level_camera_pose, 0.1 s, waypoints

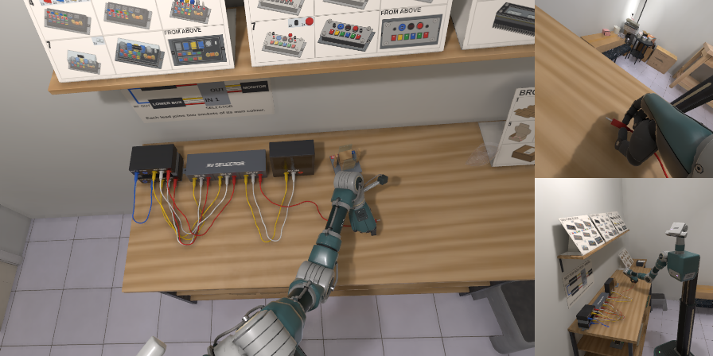R 232 1245 380, 21 97 11, 25 6 -97, 0, tips 18 35 105, 19 55 108, 7 45 63, -11 43 56, -22 42 51. Base. Camera 1276, -9 91 42, 100 10 0
R558811345521597511525506403000t500500500i500500500m500500500r500500500l500500500 B500500500

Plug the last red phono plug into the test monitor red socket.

R542804345510596525556515419000t502512493i503488492r501500500l501500500
